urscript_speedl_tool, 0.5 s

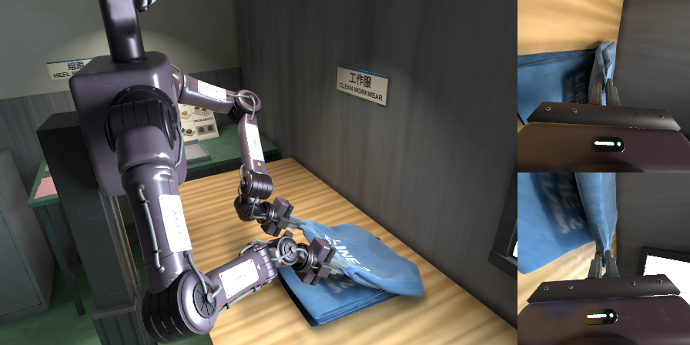R 178 667 756, 77 56 32, 51 -83 21, 6. L 91 668 971, 77 55 32, 51 -83 21, 7. Base. Camera 842, -3 44 90, 100 6 0

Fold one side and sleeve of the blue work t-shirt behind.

speedl(in_tool([-0.001, -0.097, -0.005, -0.10, 0.01, -0.01]), a=5) # right
rq_move(255) # right
speedl(in_tool([0.000, -0.096, -0.006, -0.10, -0.01, 0.00]), a=5) # left
rq_move(255) # left
set_base([0.000, 0.000, 0.000])
